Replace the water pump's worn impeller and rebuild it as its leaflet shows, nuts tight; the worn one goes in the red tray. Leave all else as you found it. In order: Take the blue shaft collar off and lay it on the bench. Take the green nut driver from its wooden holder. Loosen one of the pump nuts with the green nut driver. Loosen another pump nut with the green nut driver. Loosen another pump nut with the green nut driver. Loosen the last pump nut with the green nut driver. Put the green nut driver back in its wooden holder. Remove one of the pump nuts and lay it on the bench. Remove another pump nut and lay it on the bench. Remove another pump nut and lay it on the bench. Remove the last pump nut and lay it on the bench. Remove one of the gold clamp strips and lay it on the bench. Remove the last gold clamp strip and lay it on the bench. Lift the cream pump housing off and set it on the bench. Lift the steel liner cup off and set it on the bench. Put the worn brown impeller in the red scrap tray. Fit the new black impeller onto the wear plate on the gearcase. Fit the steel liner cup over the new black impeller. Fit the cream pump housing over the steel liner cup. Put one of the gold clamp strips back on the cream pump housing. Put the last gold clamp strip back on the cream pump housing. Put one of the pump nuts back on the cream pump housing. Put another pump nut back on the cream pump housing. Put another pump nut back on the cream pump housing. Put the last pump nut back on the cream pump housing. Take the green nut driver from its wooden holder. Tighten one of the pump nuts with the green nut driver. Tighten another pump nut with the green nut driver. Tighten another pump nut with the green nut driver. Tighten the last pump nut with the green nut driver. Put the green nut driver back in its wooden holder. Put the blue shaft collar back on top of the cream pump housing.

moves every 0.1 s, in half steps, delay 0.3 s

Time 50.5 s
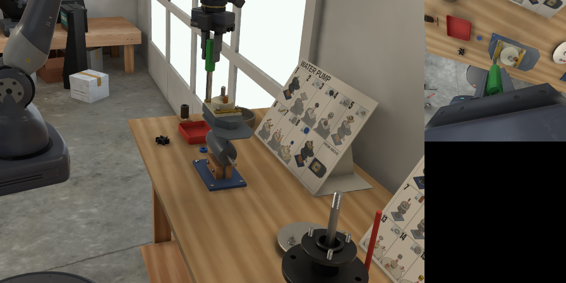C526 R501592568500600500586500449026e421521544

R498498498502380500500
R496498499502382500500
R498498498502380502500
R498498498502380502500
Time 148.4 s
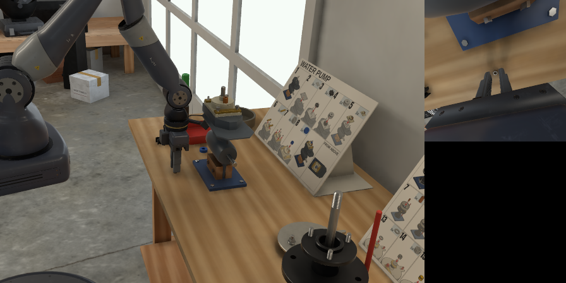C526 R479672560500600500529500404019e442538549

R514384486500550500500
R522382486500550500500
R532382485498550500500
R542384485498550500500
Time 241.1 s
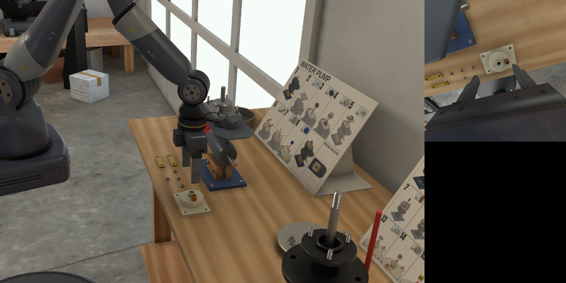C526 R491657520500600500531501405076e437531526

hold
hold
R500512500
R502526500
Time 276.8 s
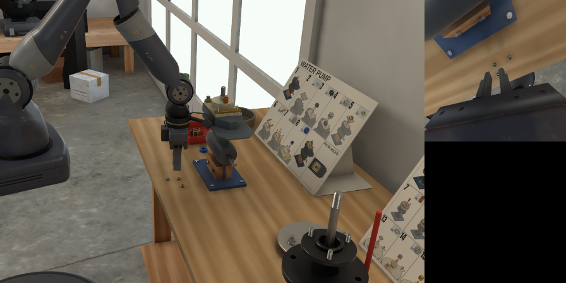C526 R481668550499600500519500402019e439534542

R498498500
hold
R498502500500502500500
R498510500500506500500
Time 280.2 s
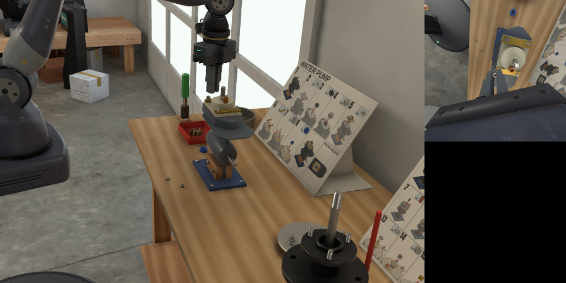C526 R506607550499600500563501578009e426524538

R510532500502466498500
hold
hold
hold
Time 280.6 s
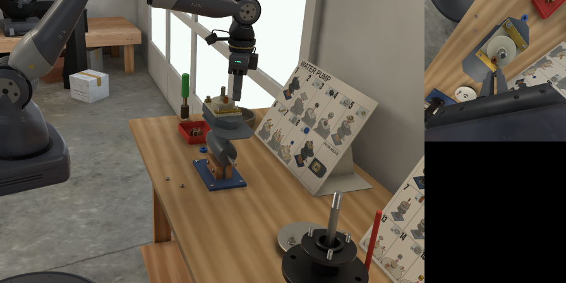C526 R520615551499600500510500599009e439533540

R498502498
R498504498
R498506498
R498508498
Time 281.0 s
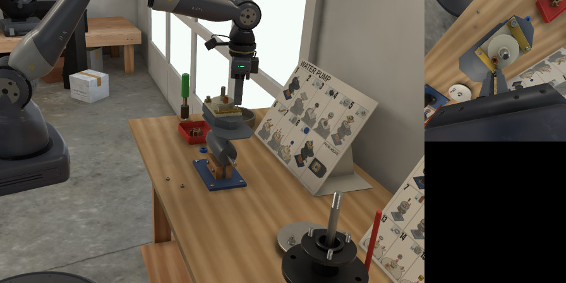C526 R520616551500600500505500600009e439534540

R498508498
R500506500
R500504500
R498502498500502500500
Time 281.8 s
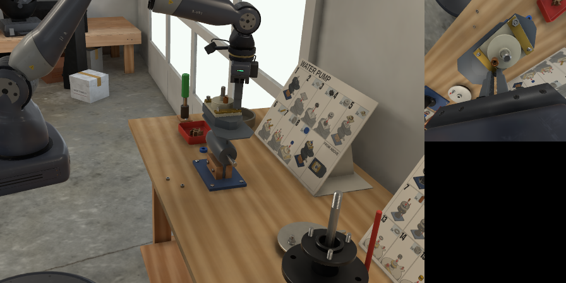C526 R520619551500600500508500600009e440534540

R498500500500588500500
R500500500498604500500
R500500500498612500500
R500500500500614500500
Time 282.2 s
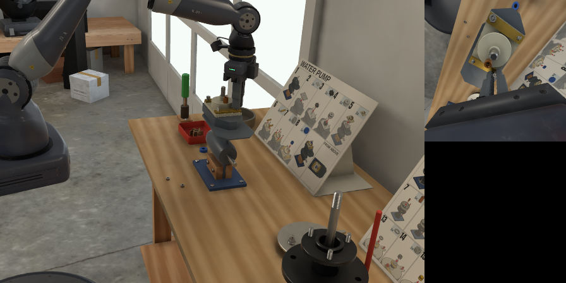C526 R520619551500600500548500588009e440534540

R500500500500614498500
R500500500498614498500
R500500500498612500500
R500500500500612500500
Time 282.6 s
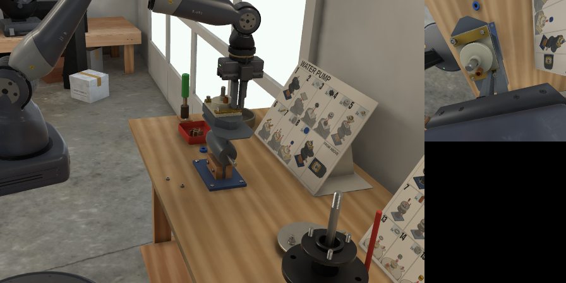C526 R520619551500600500597500522009e440535540

R500500500500616500500
R500500500500614498500
R500500500498612498500
R500500500498614500500
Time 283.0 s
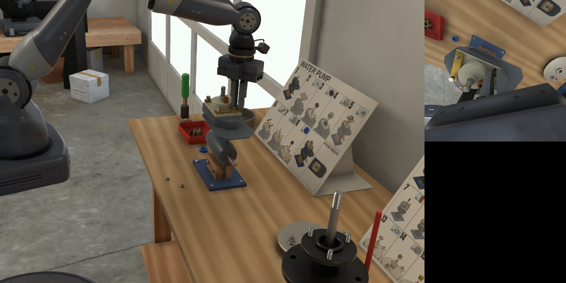C526 R520619551500600500581500442009e440535540

R500500498500614500500
R500500498500612498500
R500500498498614498500
R500500498498614498500
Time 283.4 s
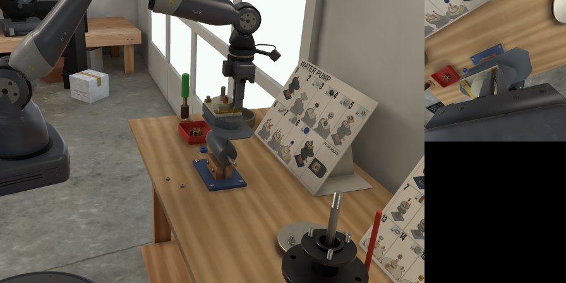C526 R520619551499600500510500400009e440535540

R500500498500612498500
R500500498500614498500
R500500498500616500500
R500500498498616500500
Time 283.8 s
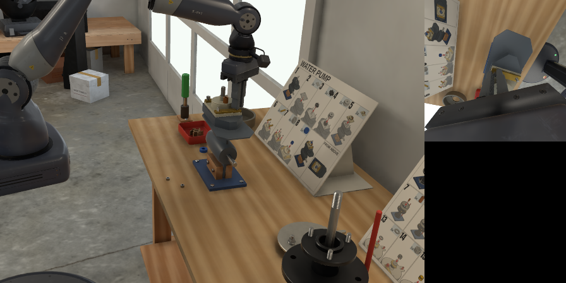C526 R520619551500600500432500426009e440535540

R500500498498614498500
R500500498498612498500
R498500498498614498500
R498500498498606498500
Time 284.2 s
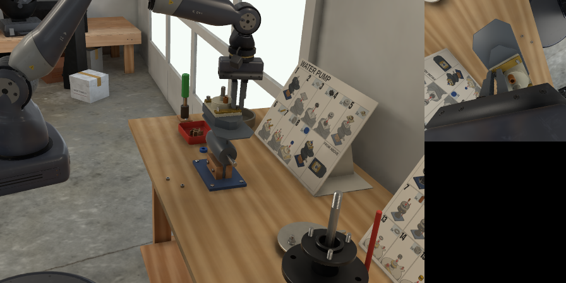C526 R520619551500600500400500493009e440535540

R498498498500566500500
R500496498
R500494498500504500500
hold
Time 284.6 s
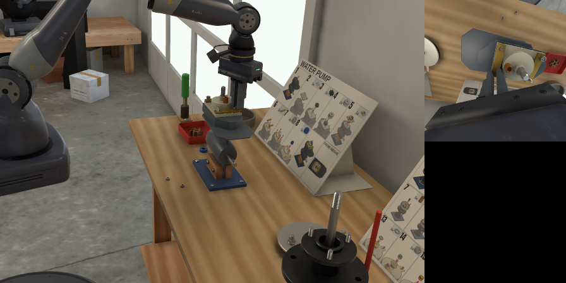C526 R520619551500600500431500573009e440534540

hold
R500496498500500498510
R500498498500500498504
hold
hold
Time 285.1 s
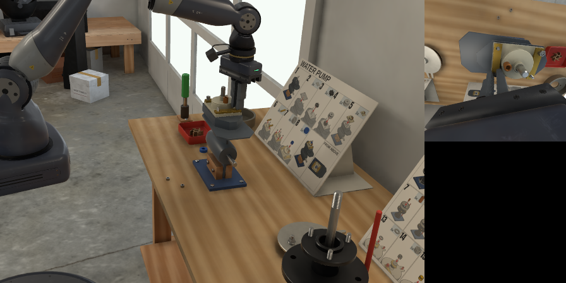C526 R520619551500600500435500576009e440534540

hold
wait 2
R498488500
R498474500500496500500
R498452498500482500500
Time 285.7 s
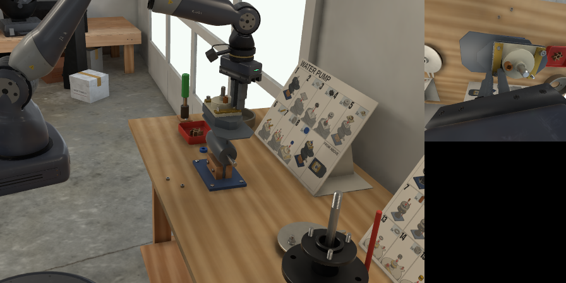C526 R520619551500600500435500576013e440534540

R496432499500464500500
R490406498500446500500
R479390497500434500506
R465394493500430500500
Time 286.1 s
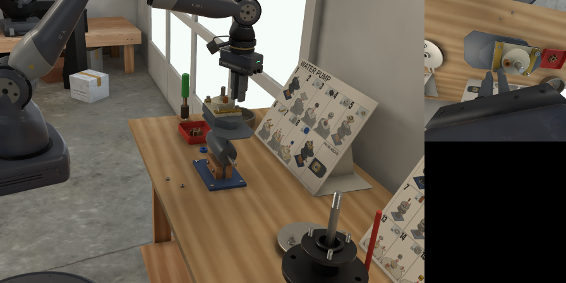C526 R520612551500600500428500569013e439533540

R450412490500428502500
R435452486500428502500
R425498483500430502500
R418544480502428500500
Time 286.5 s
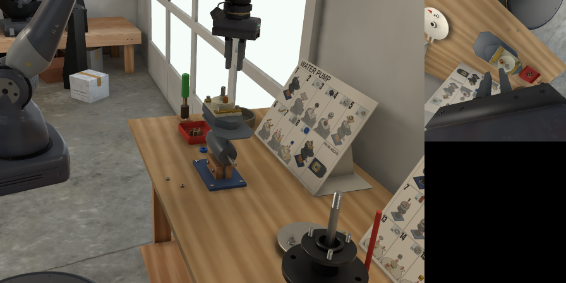C526 R515590550501600500404501527019e432528539

R422580480502428500500
R432600482500430502500
R443608484500430502500
R453614485500430500500
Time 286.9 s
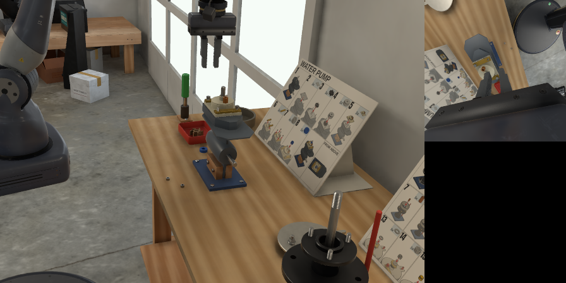C526 R499593547501600500403501474019e417519536

R459620486500428500500
R470620486500428500500
R476622488502428500500
R486622490502430500500
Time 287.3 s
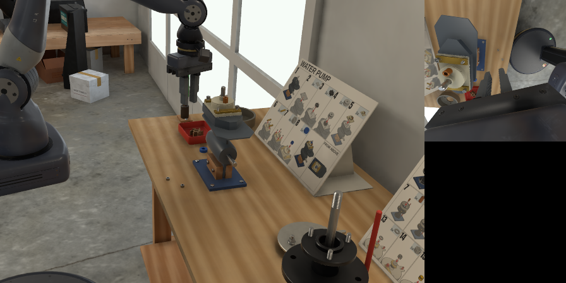C526 R487618543500600500430500429019e413517535

R493622491500430500500
R501622492500428500500
R509614493500430500500
R512594496500440500500
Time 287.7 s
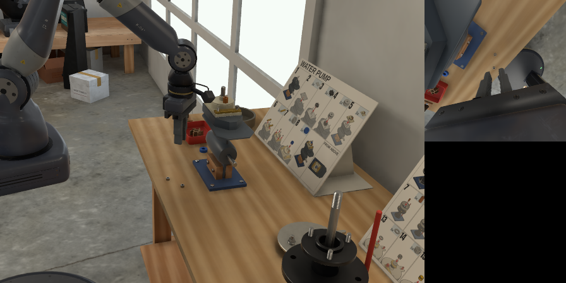C526 R483645541500600500476500403019e424522535

R510566498502454500500
R506534499502474498500
R500510498500492498500
hold
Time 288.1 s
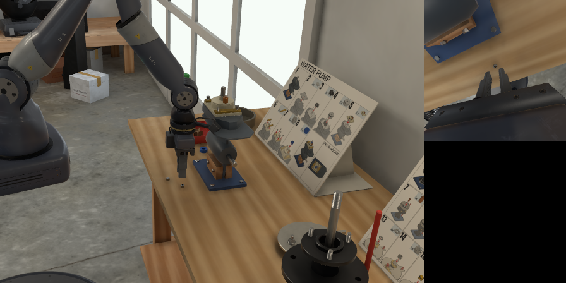C526 R485668540499600500524500403019e441535536

hold
R500510500500502500500
R500520500500504500500
R500520498500504500500
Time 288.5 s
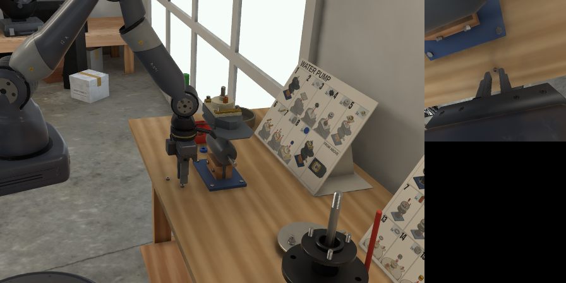C526 R485670540500600500531500405019e444538536

R498514498
R500508500
R500504500500500500481
R498502500
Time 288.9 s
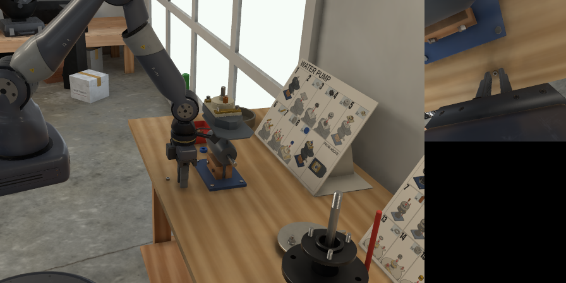C526 R485674539500600500529500404019e446540537

hold
hold
hold
hold
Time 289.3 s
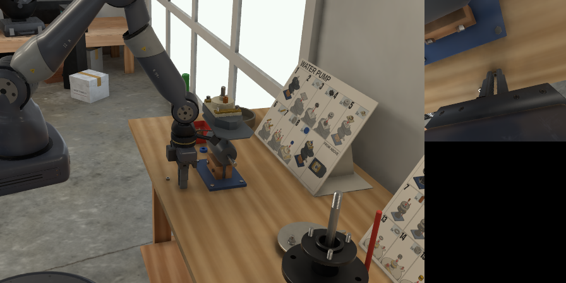C526 R485675540500600500529500404009e447541537

R500490498
R496480499500496500500
R482466499500474500500
R465454499500450500500
R447432498502424500500
R437414500502406500500
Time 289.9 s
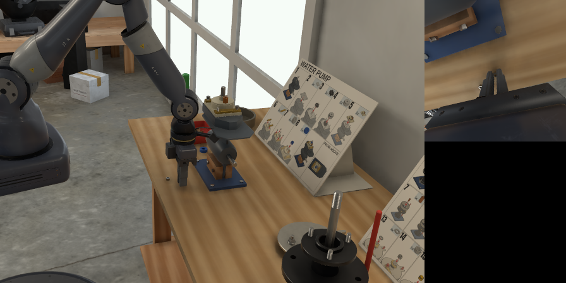C526 R485672540500600500532500405009e446539536

R446400502500398502500
R464392505500396502500
R493386509500396502500
R522390511500398502500
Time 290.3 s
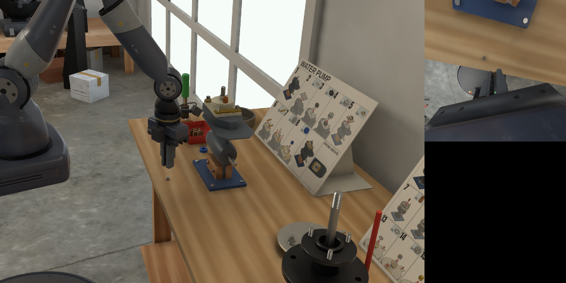C526 R474657539501600500579500439009e432527536

R551396514500396502500
R571406515502396500500
R590420517502396500500
R600432517502396500500
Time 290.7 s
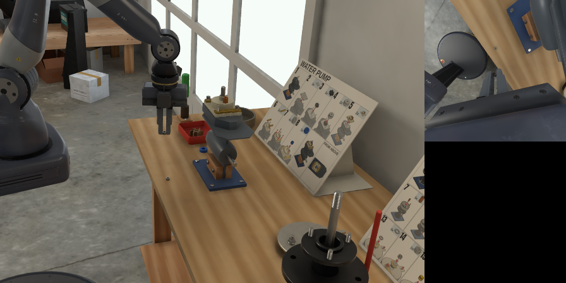C526 R474633542500600500599500512009e413517535

R604452516500396500500
R597470513500400500500
R576494510502412500500
R548512507502432500500
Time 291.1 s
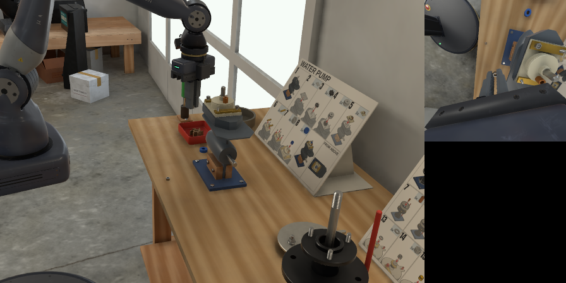C526 R493616545500600500563500578009e416518536

R521512503500464498500
R506504501500488498500
hold
hold
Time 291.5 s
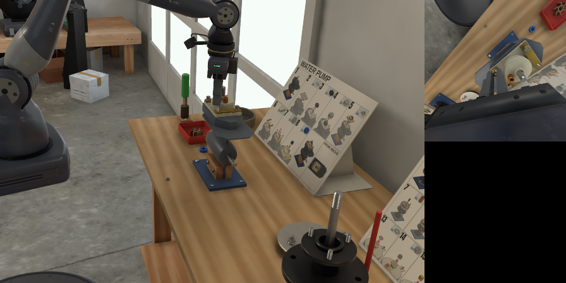C526 R507616547499600500509500600009e428525538

R498502498
R498504498
R498506498
R498508498
R498508500
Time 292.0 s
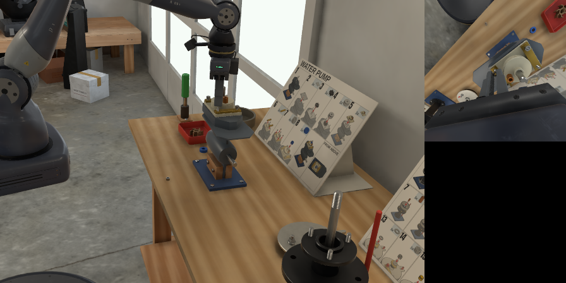C526 R507616547500600500507500600009e429526538

R498506500
R498504500
R498504500500502500500
R498502500500516500500
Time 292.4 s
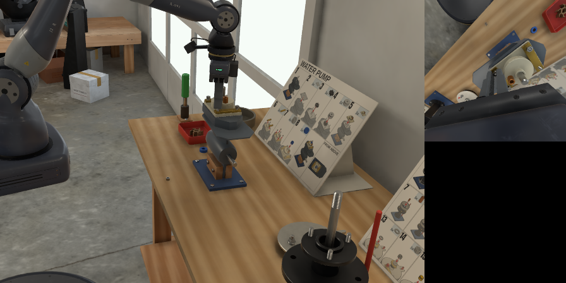C526 R507618547500600500508500600009e430526538

R498500500500534500500
R498500500500552500500
R498500500500568500500
R498500500500588500500
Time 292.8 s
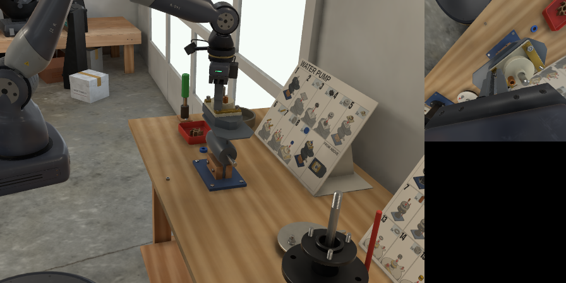C526 R507619547500600500512500599009e430526538

R498500500500606500500
R498500500498614500500
R498500500498616500500
R498500500498616500500
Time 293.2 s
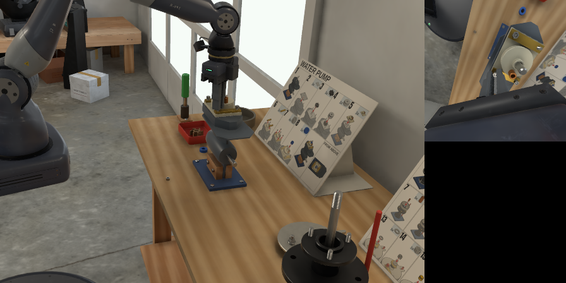C526 R507619547500600500559500581009e430526538

R498500500500616500500
R498500500500614500500
R498500500500616500500
R498500500498616500500
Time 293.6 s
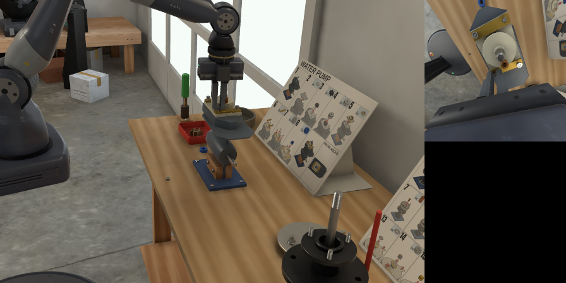C526 R507619547500600500600500508009e430526538

R498500500498616500500
R498500500500616500500
R498500500500616500500
R498500500500616500500
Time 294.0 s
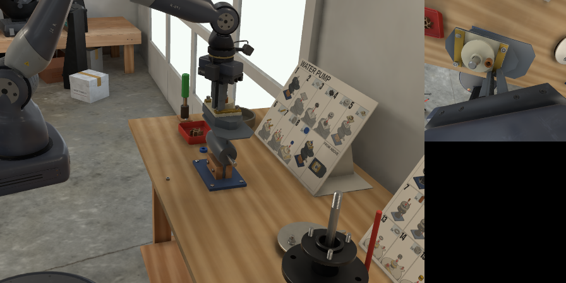C526 R507619547500600500578500438009e430526538

R498500500500616500500
R498500500500616500500
R498500500498616500500
R498500500498616500500
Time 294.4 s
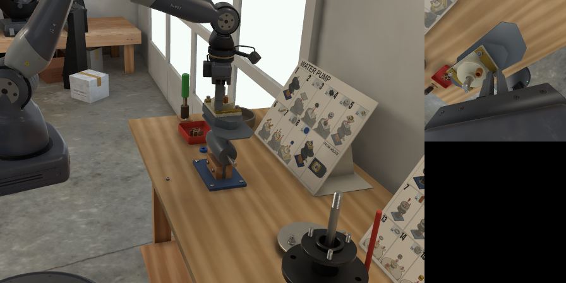C526 R508619547500600500492500400009e430526538

R498500500498614498500
R498500500500616498500
R498500500500618500500
R498500500500618500500
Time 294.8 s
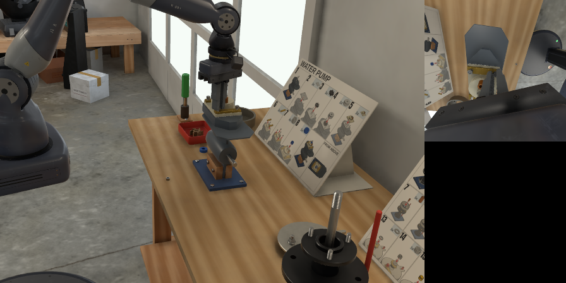C526 R507619547500600500419500441009e430526538

R498500500498614500500
R498500500498616500500
R498498500500608498500
R498496500500568498500
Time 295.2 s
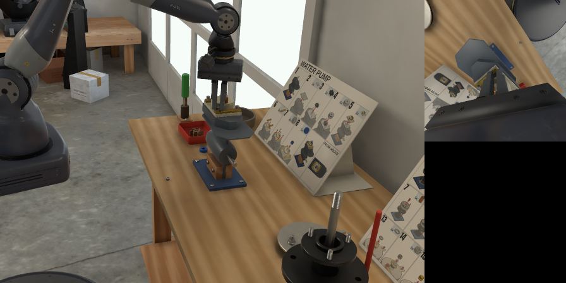C526 R507619547500600500403500524009e430526538

R498494500500524500500
hold
hold
R498496500500500500510
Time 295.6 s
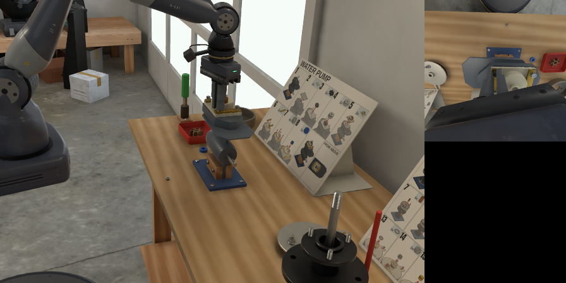C526 R507619547500600500443500582009e430526538

R498498500500500500504
hold
hold
hold
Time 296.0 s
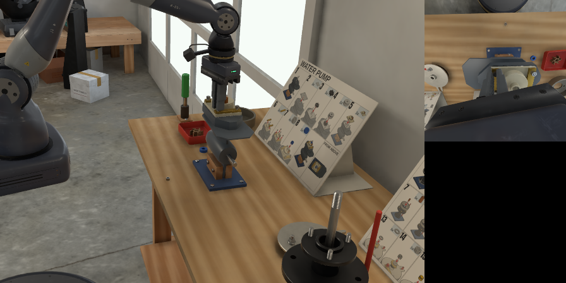C526 R507619547500600500444500583012e430526538

hold
R498488498
R496478499500496500500
R486476498500474500500
R469484497500446500500
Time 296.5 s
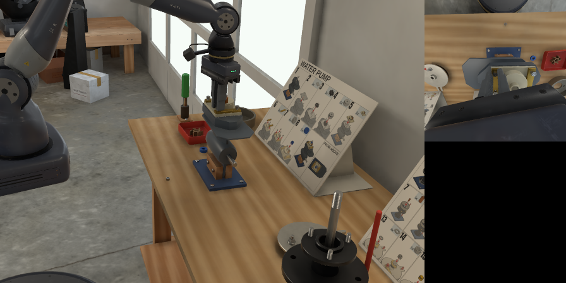C526 R507619547500600500444500583013e430526538

R443500497502420500500
R423520498502404500506
R415540499500396500500
R419556498500394500500
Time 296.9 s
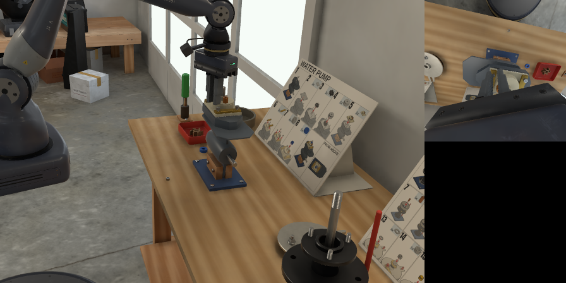C526 R503615547500600500424500565013e426524537

R427572499500392502500
R439582501500394502500
R452590503502394502500
R462592504502396502500
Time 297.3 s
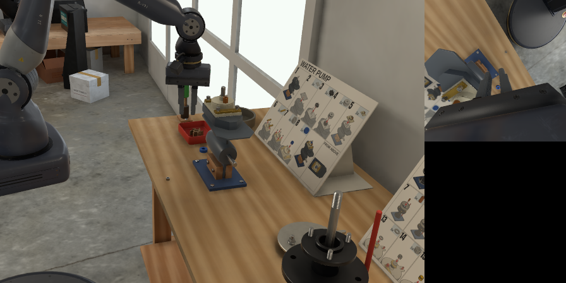C526 R485625547501600500400501493019e416518537

R472598504502394500500
R483600507502394500500
R493596505500394500500
R498588502500396500500
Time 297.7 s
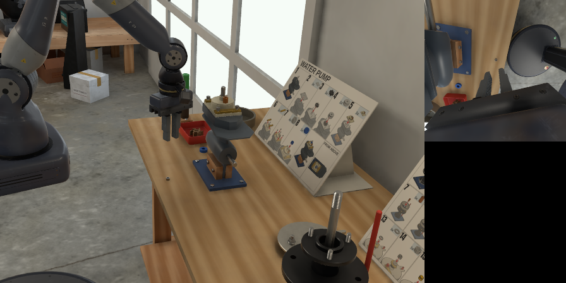C526 R476645548500600500435500424019e421521538

R500570502502412500500
R500550500502432500500
R500524500500462500500
R500506500500486500500
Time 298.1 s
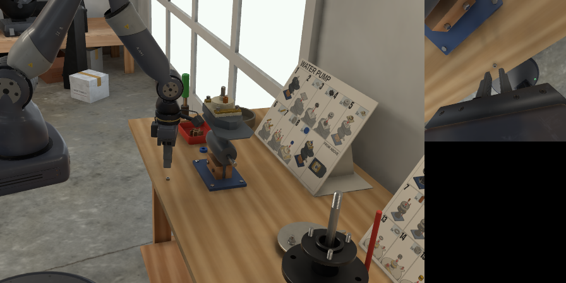C526 R474666549500600500507500400019e435530541

hold
R498498498
R498500498500502500500
R498510498500508500500
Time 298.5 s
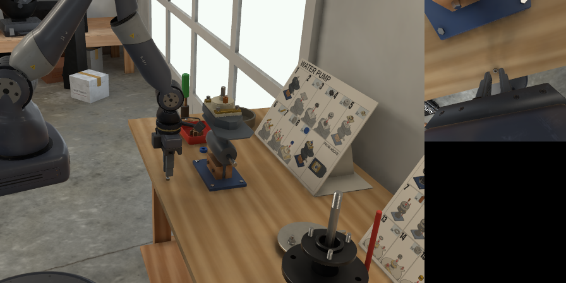C526 R475670549500600500531500405019e440535542

R500520500500512500500
R500520500500510500500
R500514500
R498510498
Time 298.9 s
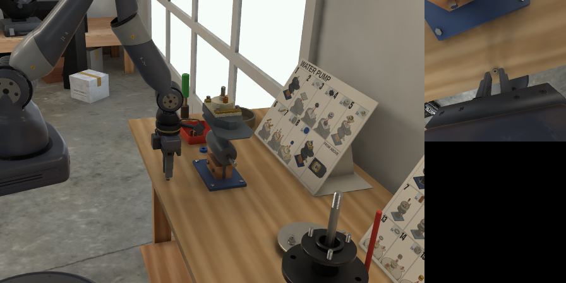C526 R474672549500600500527500404019e440535542

R498506498500500498481
hold
hold
R500498500
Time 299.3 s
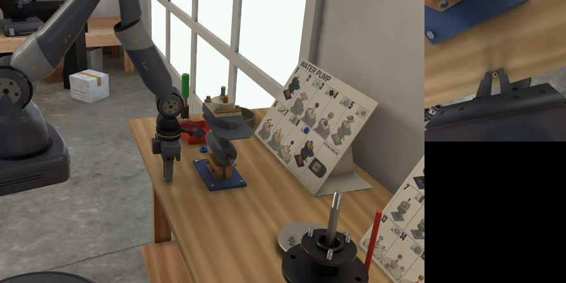C526 R475675549500600500524500403019e443538543

hold
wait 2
R500490500
R500478500500494500500
R498460500500472500500
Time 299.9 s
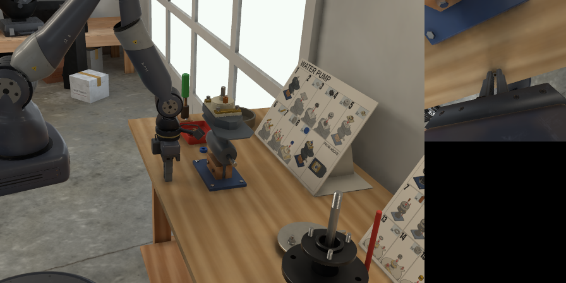C526 R475675549500600500524500403009e443538543

R500440500500444502500
R504414501500416502500
R509398505502400500500
R513388508502392500500
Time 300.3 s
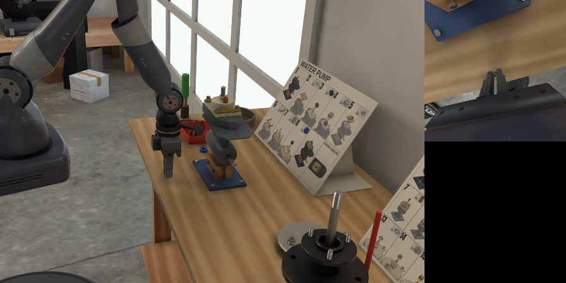C526 R475671549500600500533500405009e440535543

R522384513500388502500
R533388519500390502500
R544394524500390500500
R555402530502388500500
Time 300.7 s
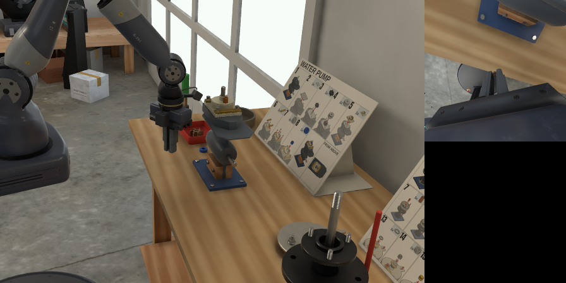C526 R477650550500600500586500449009e425524540

R566410536502390502500
R580422544500388502500
R589438551500388500500
R593464552502390500500
